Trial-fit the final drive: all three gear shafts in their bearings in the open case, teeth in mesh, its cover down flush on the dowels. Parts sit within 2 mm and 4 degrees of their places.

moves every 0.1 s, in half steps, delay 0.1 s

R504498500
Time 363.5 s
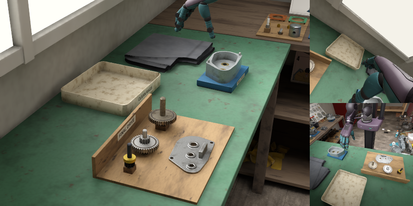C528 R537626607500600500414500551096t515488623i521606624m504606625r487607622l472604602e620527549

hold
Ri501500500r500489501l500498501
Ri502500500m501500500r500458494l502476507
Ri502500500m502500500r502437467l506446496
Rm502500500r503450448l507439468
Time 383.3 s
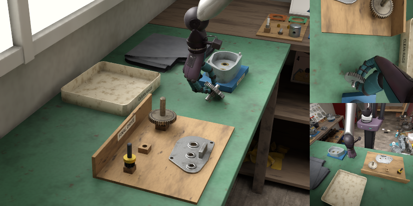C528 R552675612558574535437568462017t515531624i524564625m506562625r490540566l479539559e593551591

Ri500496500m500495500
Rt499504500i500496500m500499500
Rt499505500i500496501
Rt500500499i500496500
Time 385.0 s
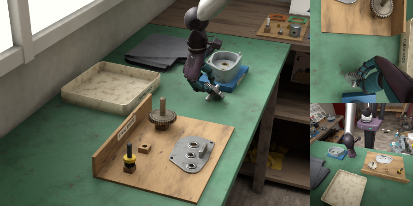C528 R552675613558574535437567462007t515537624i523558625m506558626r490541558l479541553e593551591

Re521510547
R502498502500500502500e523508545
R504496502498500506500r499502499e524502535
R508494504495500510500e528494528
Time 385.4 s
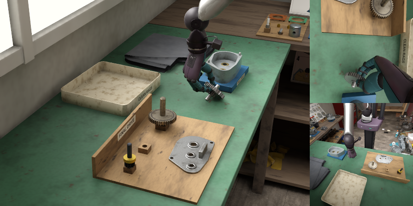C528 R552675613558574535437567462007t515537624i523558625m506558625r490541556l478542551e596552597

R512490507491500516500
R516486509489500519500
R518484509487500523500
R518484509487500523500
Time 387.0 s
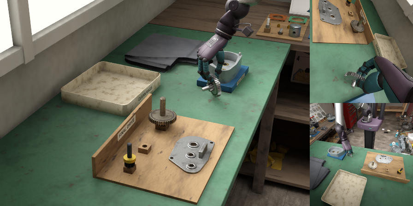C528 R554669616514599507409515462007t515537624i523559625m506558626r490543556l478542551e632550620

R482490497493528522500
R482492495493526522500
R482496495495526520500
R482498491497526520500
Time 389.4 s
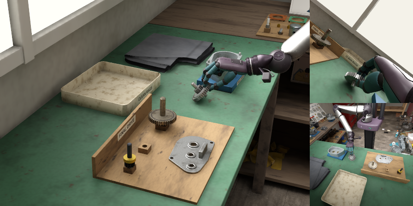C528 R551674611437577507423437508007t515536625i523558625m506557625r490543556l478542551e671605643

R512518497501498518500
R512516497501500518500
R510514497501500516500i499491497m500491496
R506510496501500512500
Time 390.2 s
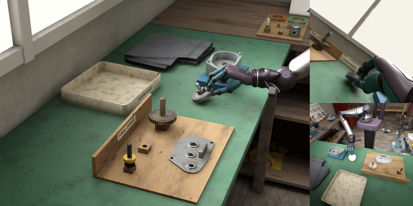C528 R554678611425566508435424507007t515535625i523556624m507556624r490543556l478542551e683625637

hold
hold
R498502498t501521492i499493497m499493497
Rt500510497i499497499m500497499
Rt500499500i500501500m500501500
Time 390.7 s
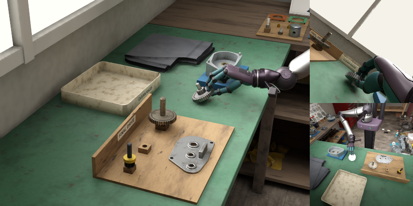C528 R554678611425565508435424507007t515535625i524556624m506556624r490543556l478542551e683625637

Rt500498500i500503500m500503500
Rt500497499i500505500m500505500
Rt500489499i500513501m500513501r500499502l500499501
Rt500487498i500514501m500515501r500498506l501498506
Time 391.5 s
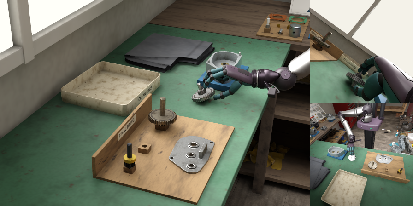C528 R553679611425566508435424507042t515517624i523573625m506574625r490541561l478540555e683625637

Rt500502500l501500502
Rr500500502l501500502
R506494498
R514486497r500501501l500500502e520494493
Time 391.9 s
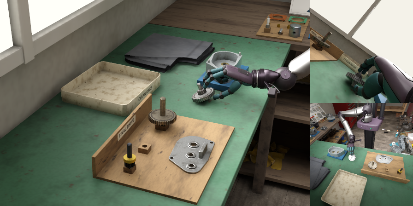C528 R553679611425566508435425507039t515519624i523573625m506574625r490539565l479540558e683625637

R526478496r500501501e531484490
R534472496
R534470496
R530472496
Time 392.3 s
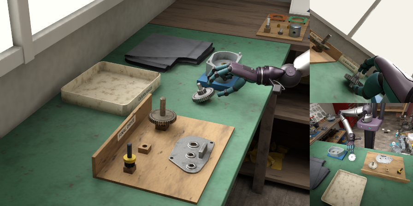C528 R558675610425566508435425507039t515520624i523573625m506574625r490540566l478540560e687623636

R520480495
hold
R504496498
hold
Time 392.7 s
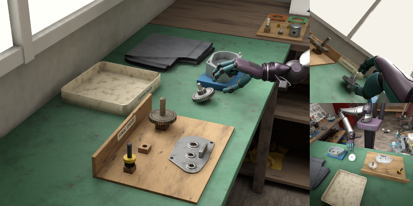C528 R561672610425566508435425507039t515520624i523573625m506574625r490540566l478540560e691619634

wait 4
R498502498
hold
hold
hold
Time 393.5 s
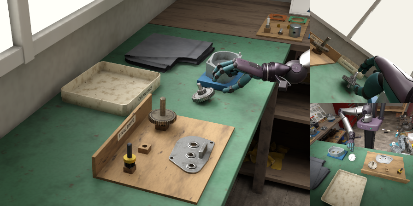C528 R561672610425566508435425507039t515520624i523573625m506574625r490540566l478540560e691619634

R500486498i500501500
R500472500500500498500
R494454502499502490500
R488448501497504480500
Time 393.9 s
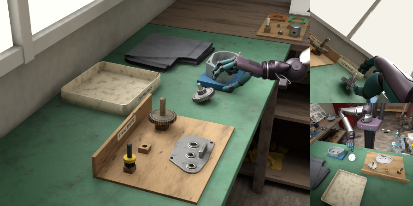C528 R561670610425566508434425507040t515520624i523574625m506574625r490540566l478540560e691617635

R480456501494504470500
R474474500492506461500
R470486502492506457500
R470492502493508455500
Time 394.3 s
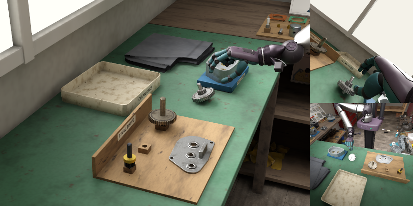C528 R558664611436577507424436511040t515520624i523574625m506574625r490540566l478540560e681597639

R470492504493508453500
R470492504491508453500
R468492504491508453500
R468492504493508455500
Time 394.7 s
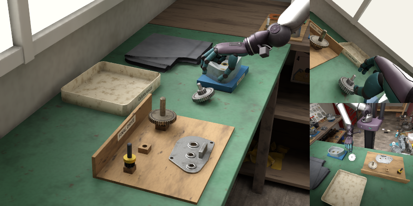C528 R553664612462592504409462517040t515520624i523574625m506574625r490540566l478540560e659569635

R468492504493508455500
R470492504493508455500
R472492504492508457500
R474492504492508459500
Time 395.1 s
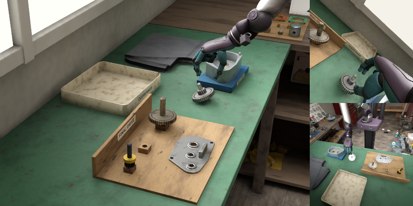C528 R549664612488599501403488523040t515520624i523574625m506574625r490540566l478540560e638547619

R474492504494508464500
R472490504494506466500
R472490504494506468500
R472492506494506464500
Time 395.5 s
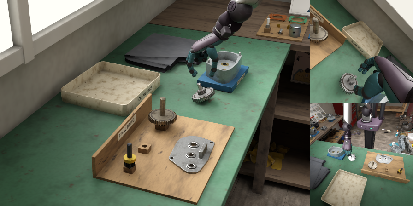C528 R545663613509599496404510527040t515520624i523574625m506574625r490540566l478540560e617537597

R474496506494506460500
R474502506494506460500
R478508507496506462500
R486520505498504472500
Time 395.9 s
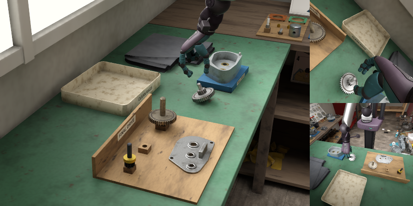C528 R541663614531595491410532529040t515520624i523574625m506574625r490540566l478540560e601539579

R492528504499502482500
R498524502
R502514502
hold
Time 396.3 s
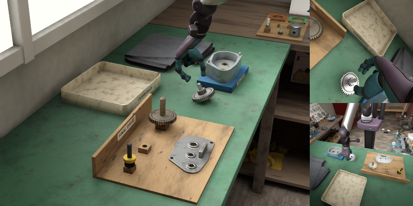C528 R539667614541591489414542530040t515520624i523574625m506574625r490540566l478540560e592545576

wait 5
R504498500
hold
hold
hold
R506508500
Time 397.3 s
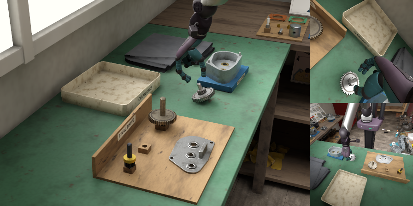C528 R540667614541591490414542530040t515520624i523574625m506574625r490540566l478540560e592545576

R510518501498502500500
R518532497
R522542497
R524546495
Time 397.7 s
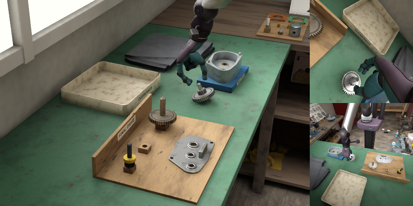C528 R541671614541591489415542530040t515520624i523574625m506574625r490540566l478540560e591546577

R522542495
R518534495
R514524497
R508514498
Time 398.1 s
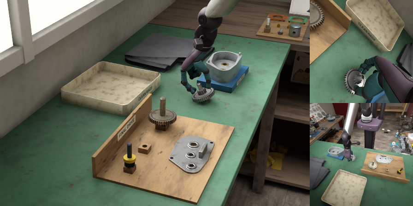C528 R544678613541591488415542530040t515520624i523574625m506574625r490540566l478540560e590548580

hold
hold
hold
Rt500505500i500495500m500495500
hold
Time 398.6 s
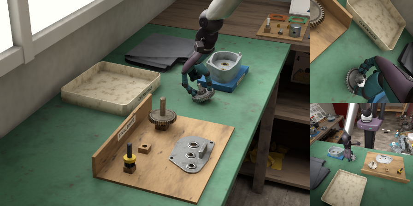C528 R545679613541591488415542530040t515520624i523574625m506574625r490540566l478540560e589549581

Ri500495500m500495500
Rt500504500i500495500m500495500
Rt500504500i500495500m500495500
Rt500504500i500494500m500495500
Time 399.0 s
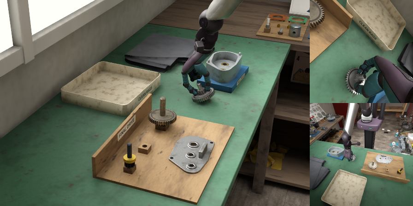C528 R545679613541591488415542530027t515525624i523567626m506567625r490540566l478540560e589549581

Rt500499500i500499500m500495500
Rt500506499i500496499m500497499
Rt501518495i499491497m499493497r500500497l501500498
Rt503530489i498486495m499489494
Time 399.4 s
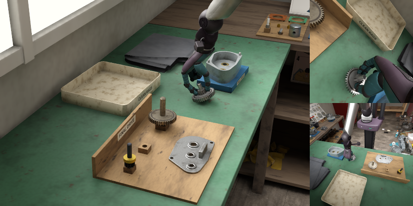C528 R545679613541591489414542530024t515526624i524565626m507564626r490540566l478540560e589549581

Rt504531488i498485494m499486493r500500497l501500497
Ri498485495m500485493r500500497
Rr500500497l501500498
Rr500500497l500500498
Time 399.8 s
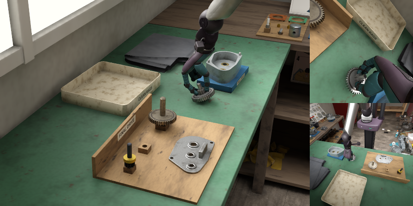C528 R545679613541591488415542530020t515529624i525564625m506564625r490540562l479540556e589549581

Ri497485495r500500497l500500498
hold
Rr500501497l500501498
R502498500500500502500
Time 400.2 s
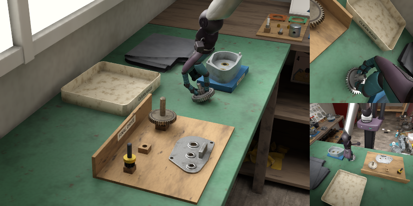C528 R545679613541591488415542530020t516529624i525564625m507564625r490540559l479540554e589549581

R504494500502500506500
R506492498501500510500r500501499l500501498
R508488498503500514500
R510484499505500518500
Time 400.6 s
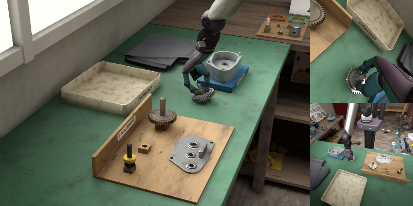C528 R545679613538592489413540530020t516529624i525564625m507564625r490541557l478541552e591548581

R512482499507500520500r499501499
R514482499507500522500
R514482497505500522500
R514478497505500524500
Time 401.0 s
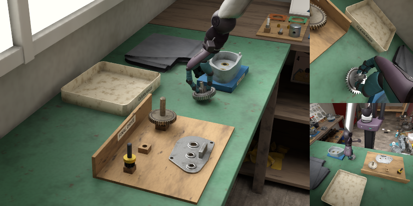C528 R546677613528596492410529531020t516529624i525564625m507564625r490542556l478542551e597544586

R514472497506500526500
R516468497506500526500
R516466497506500526500
R514470497507500524500
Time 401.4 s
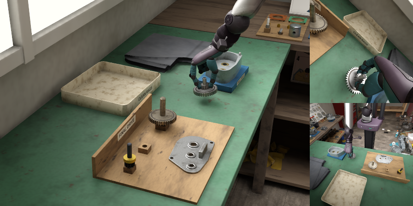C528 R548673612512599496406512532020t516529624i525564625m507564625r490542556l478542551e608541596

R510472499505500522500
R508480498503500516500
hold
hold
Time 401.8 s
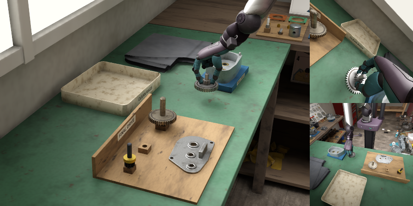C528 R549670612501600499405501533020t516529624i525564625m507564625r490542556l478542551e620541605

hold
hold
R502484500
R504472504
R509452517500502500500
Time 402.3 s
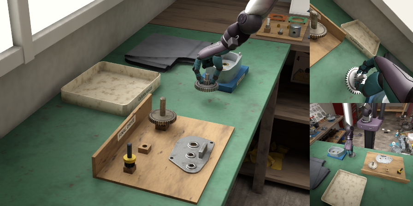C528 R549669612500600499405500533020t516529624i525564625m507564625r490542556l478542551e621541606

R518440533500504500500
R529436556500506500500
R538442576500508500500
R545454595500508500500
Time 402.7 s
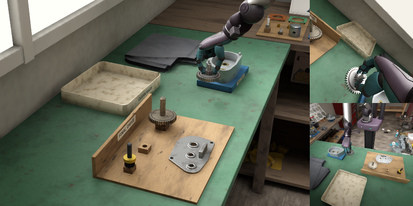C528 R552661616500600499406500534020t516529624i525564625m507564625r490542556l478542551e627536601

R550466605500510500500
R552476607500510500500
R552484605500510500500
R546494597500510498500
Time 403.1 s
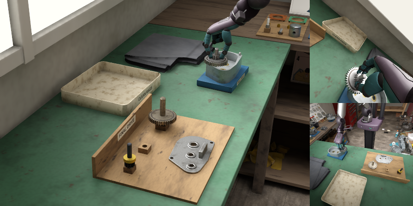C528 R559655633500600499408500539020t516529624i525564625m507564625r490542556l478542551e637534603

R543506587500510498500
R532522566
R524534543502504500500
R513538523
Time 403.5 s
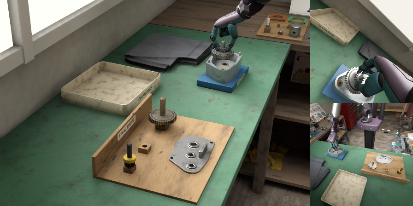C528 R566655647501600499410501544020t516529624i525564625m507564625r490542556l478542551e642538609

R506532508
R502520500
hold
hold
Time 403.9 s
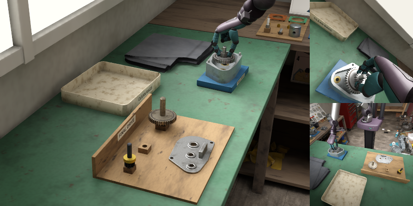C528 R568662652500600500411501545020t516529624i525564625m507564625r490542556l478542551e643542615

hold
hold
hold
R500494498
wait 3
R500496498
R500500498
R500506498
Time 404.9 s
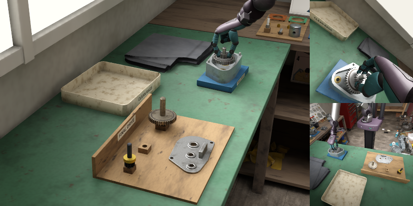C528 R568663651500600500411500545020t516529624i525564625m507564625r490542556l478542551e642542615

R502512500
R502518500
R502522498
R500522498
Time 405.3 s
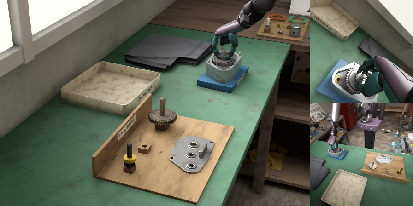C528 R568665652500600500411500545020t516529624i525564625m507564625r490542556l478542551e642544616

R500522498
R500520498
R502518498
R502512498
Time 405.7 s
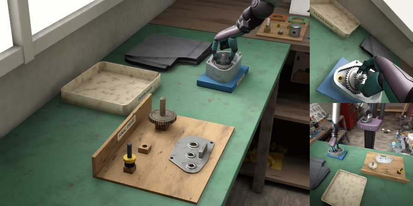C528 R568669651500600500411501545020t516529624i525564625m507564625r490542556l478542551e641547620

hold
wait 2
R500500498t501515496i498492498m499492498
Rt500499500i500499500m500499500
Rt500498500i500502500m500502500
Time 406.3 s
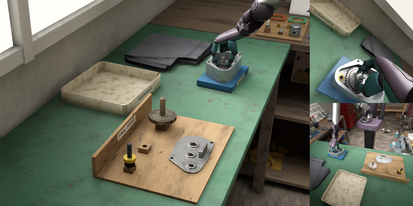C528 R568671651500600500411500545021t516528624i525564625m507564625r490542556l478542551e641548621

Rt500497500i500504500m501504500
Rt500495500i500507500m500507500r500499502l500499501
Rt500495500i499508500m500507500r501497503l501497503
Ri499507500m499507500r500499506l501498505
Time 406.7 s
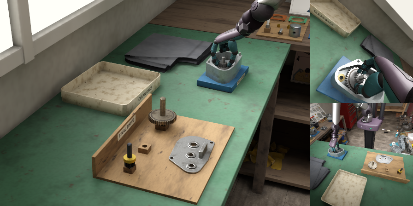C528 R568671651500600500411500545029t516524624i524568625m507568625r490542557l478541551e641548621

Rt499499500r500500504l501499503
R500492500m499505500r500499503l500500502
R500480500r500500502l500500502
R500460500i500499500r500500502
